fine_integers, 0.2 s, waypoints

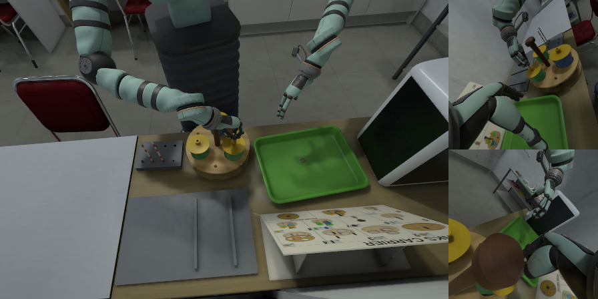R 438 -5 169, 5 8 -100, 19 98 9, 0, tips 13 32 104, 20 43 106, 5 44 105. L 412 204 202, 0 0 -100, -49 87 0, 81, tips 13 10 103, 17 -88 105, 3 -90 106. Base. Camera 829 -149 756, -51 14 -85, 33 94 -4
43850,-520,16922,3002,30857,1318,0,1278,3222,10419,2021,4258,10573,524,4434,10485,41169,20398,20241,8033,-30331,43,8060,1262,1014,10287,1745,-8786,10466,323,-8954,10553,0,0,0

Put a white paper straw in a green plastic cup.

43880,-518,16896,2999,30853,1315,1705,1278,2222,10419,2121,5458,10573,524,5634,10485,41155,20316,20265,8033,-30333,31,7991,1250,1005,10390,1744,-8888,10462,329,-9007,10563,-3,-1,-3
